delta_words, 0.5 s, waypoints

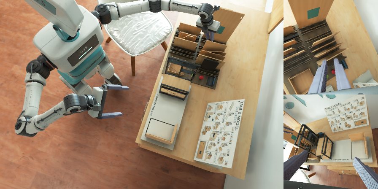R -103 980 288, 71 66 22, -26 55 -80, 128. L 423 1146 750, 37 93 -3, 75 -32 -57, 19. Base. Camera 1482, -1 95 31, 100 1 0

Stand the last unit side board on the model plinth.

R left 2 near 2 tipaway 0 L up 1 near 3 tipaway 0 B500500513
